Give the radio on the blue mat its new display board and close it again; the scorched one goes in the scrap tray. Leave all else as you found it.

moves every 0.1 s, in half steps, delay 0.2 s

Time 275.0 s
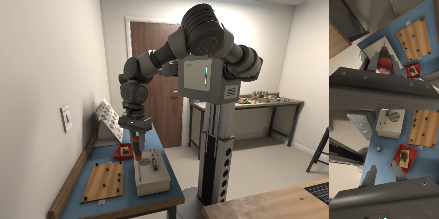C516 R448580479534582455420500440044e433506569 L471577376501600501414500550029e523477360

L502506500500602500500e500506498
L502506498500632500500e500506498
L502506498500628502500
L502506498500586500500e500502498
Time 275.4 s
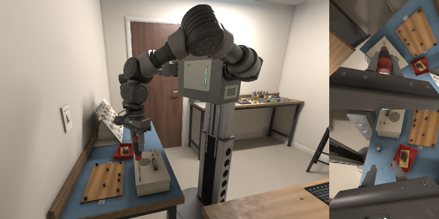C516 R448580479534582455420500440044e433506569 L471577376501600500441500581029e523477360

L500506500500542500500
hold
hold
hold
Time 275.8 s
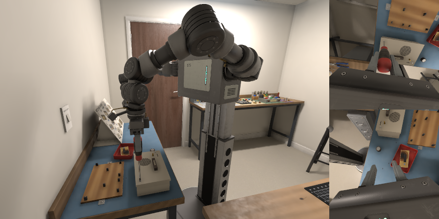C516 R448580479534582455420500440044e433506569 L471577376501600500483500599029e523477360

L500494500500500500500
L500482498500496500500
L500468498500490500500
L502462502500482500500
L505464516500468500500
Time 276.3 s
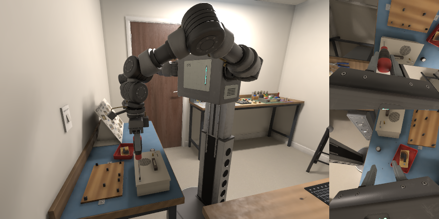C516 R448580478534582455420500440044e433506569 L471575375501600500482500598029e523476360

L507466532500450500500
L509468556500424498500
L513470575500404498500
L516476589500388500500e485500517
